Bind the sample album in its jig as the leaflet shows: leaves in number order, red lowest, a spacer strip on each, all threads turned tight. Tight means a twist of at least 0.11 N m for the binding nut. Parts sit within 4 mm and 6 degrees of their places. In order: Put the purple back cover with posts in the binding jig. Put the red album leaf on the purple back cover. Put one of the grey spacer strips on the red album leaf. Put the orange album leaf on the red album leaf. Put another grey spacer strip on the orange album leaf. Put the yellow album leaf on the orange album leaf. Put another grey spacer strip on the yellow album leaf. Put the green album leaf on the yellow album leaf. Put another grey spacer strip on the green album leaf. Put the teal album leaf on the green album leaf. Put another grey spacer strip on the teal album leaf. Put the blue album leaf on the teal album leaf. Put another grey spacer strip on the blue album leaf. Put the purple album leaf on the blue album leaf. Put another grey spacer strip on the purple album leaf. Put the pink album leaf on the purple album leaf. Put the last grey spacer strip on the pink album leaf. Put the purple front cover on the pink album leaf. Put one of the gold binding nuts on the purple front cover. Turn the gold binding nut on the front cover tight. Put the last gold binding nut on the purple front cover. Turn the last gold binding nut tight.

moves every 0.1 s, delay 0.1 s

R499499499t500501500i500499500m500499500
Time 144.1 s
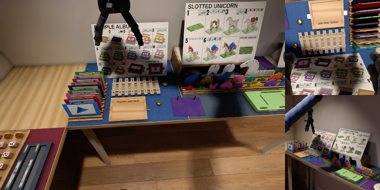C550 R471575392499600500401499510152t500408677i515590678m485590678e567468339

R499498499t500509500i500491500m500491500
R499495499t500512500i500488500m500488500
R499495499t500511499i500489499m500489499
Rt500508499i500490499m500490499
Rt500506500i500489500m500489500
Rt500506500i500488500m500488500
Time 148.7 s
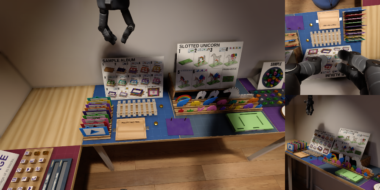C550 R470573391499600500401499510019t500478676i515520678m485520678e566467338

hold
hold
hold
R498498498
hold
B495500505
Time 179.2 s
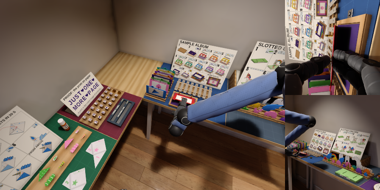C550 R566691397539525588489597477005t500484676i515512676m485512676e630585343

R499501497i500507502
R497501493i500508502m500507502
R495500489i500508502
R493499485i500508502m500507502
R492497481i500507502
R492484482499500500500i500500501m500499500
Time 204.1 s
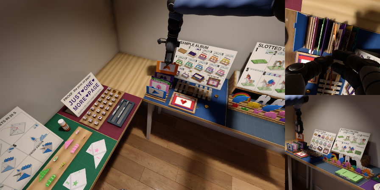C550 R543641447499600510515490598000t500491676i515510678m485509678e611526353

R522486478514470494500
R521489476515470492500
R519491474515470490500
R518493473516471487500
R517497473516472485500
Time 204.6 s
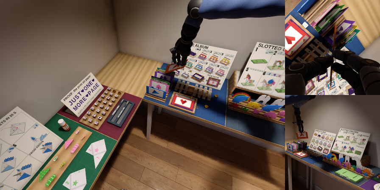C550 R555635435501592538456466583000t500491676i515510678m485509678e635519336

R515499473515473483500e529498475
R513501474515474482500e524499478
R510503475514476481500e520502482
R509506475513478479500e520514486
R509508475514479477500e524531487
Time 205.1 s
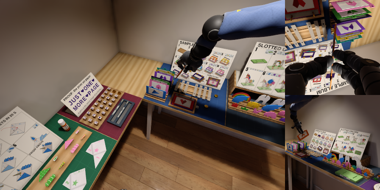C550 R563636422506577564413472541000t500491676i515510678m485509678e647519325

R509512474513480475500e523538489
R507514474512481473500e520539490
R504515477511483472500e515539493
R503517479510485472500e504521501
R501518481508488473500e491506510
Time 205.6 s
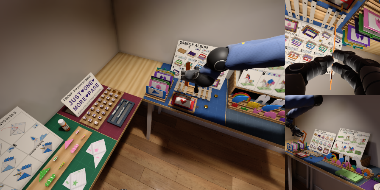C550 R567643409512556582401516504000t500491676i515510678m485509678e654536323

R499519482507490474500e481497519
R498520483505491475500e470489527
R499521485504492473500e471503528
R497523486503493471500e478526523
R496527487502494472500e485545518
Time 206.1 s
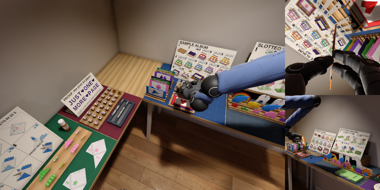C550 R569654401521540589423563490000t500491676i515510678m485509678e645542333

R495526490501496474500e490550511
R494524493500497476500e494550507
R494525493499498477500e493549506
R492527495498499476500e489549505
R492529497497500475500e487549504
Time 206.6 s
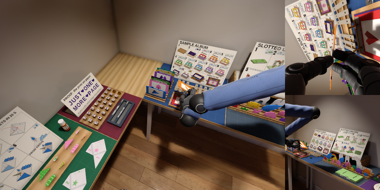C550 R567669397532529590461591484000t500491676i515510678m485509678e642572335

R493525498497500479500e487540503
R494518498497500485500e490529502
R496509499498500491500e494515501
R498503499e496503503
Re497497504
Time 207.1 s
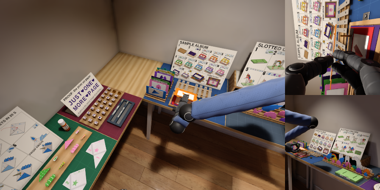C550 R565680396540524588489597479000t500491676i515510678m485509678e638587335

hold
hold
hold
Rt500523487i500481490
R499498500501500500500
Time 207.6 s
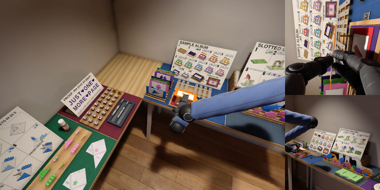C550 R565680396540524588489597479000t500491676i515510677m485509678e638586336

hold
hold
hold
R499503499498500500500
R499507500497500499500
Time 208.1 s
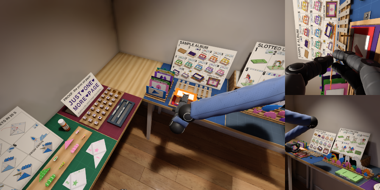C550 R565681396540524588489597478000t500491676i515509677m485509678e638587336

R500507500497500499500
R499507500497499500500
R500507499
R500505499
R499505499
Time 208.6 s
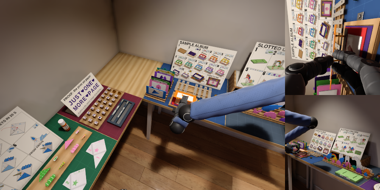C550 R566685397539527588490596475000t500491676i515510677m485509678e637587336

R499506499
R499505500
R500501501
R500499501
R500498502
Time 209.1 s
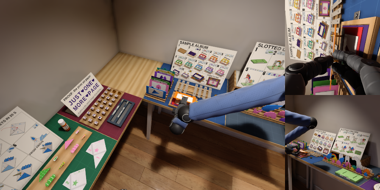C550 R566688397539528588490596474000t500491676i515510677m485509678e636588337

R498499500
R497499498
R497499497
R498498497
R499500498
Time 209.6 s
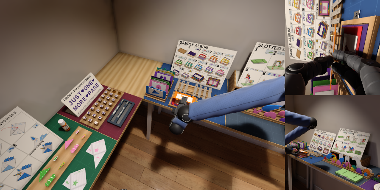C550 R565688397539528588490596474000t500491676i515510677m485509678e636589337

R500502500
R500502501
R500502501
hold
hold
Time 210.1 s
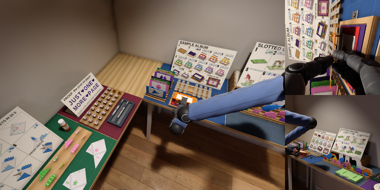C550 R566690398539528588490596474000t500491676i515510677m485509678e635588338

hold
hold
R499505499
R499511499t500518492i500485494m500485493
R498508499t500506498i500495498m500495498
Rt500499500i500501500m500501500
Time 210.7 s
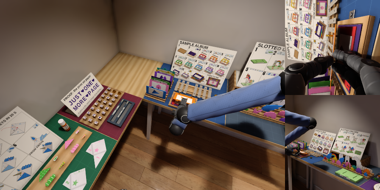C550 R566693398539528588490596474000t500491676i515510677m485509678e632590339

Rt500498500i500502500m500502500
Rt500497499i500504500m500503500
Rt500497499i500505500m500504500
Rt500495499i500508500m500507500
Rt500495500i500510501m500508500
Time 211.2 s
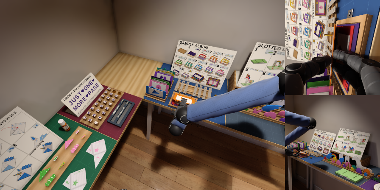C550 R566693398539528588490596474002t500486676i515510676m485511677e633589339

Rt500497501i500511502m500509501
Ri500512503m500509502
Ri500513503m500510502
Ri500513503
R498502496i500514504m500510503
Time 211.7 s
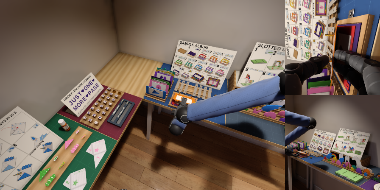C550 R566692398539528588490596474009t500482677i515514676m485513676e633589339

R496502491i500514504m500510503
R495502487i500514504m500510503
R493500483i500514503m500510503
R491496480m500509502
R492481483498500500500i500502500m500499500
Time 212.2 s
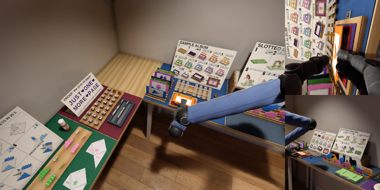C550 R564692392539528587489596474020t500482677i515526680m485523680e635593336

R493468486496500502500i500491499m500494499
R497466491496500502500i500489498m500493499
R498468496497500501500m500495499
R498470499497500501500i500496499
R498472499498500501500
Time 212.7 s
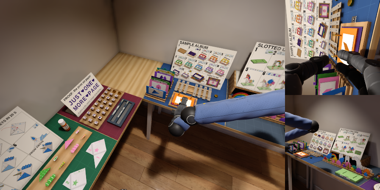C550 R561677388539536585487593467013t500482677i515518678m485517679e649596323

R499482499
R498493499501499500500
R498497500501499500500
hold
hold
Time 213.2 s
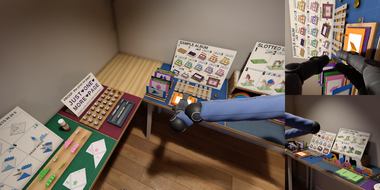C550 R561671388538537584486593465013t500482677i515517678m485517679e651595320

Rt500490504i500510503m500510503
Rt500470507i500534507m500532506
R499499499t500443503i500550504m500553504
Rt500441496i500560496m500560496
Ri500543493m500542493
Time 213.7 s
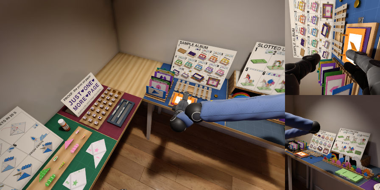C550 R561672388538537584486593466096t500439684i515557685m485557685e651595321

Rt500481495m500523494
Rt500490497
hold
R500498499500500501500t500503500i500497500m500496500
R503498502500500505500t500513500i500488500m500488500
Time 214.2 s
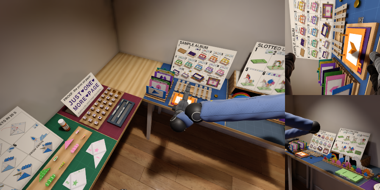C550 R561672388538537584485593465152t500407676i515590678m485590678e651595320

R506497505500500509500m500489500
R509496508499500512500t500510499i500490499m500490499
R511497509498501514500t500507499i500490499m500490499
R513497510499501514500t500506500i500489500m500489500
R516497514498502517500t500506500i500488500m500488500
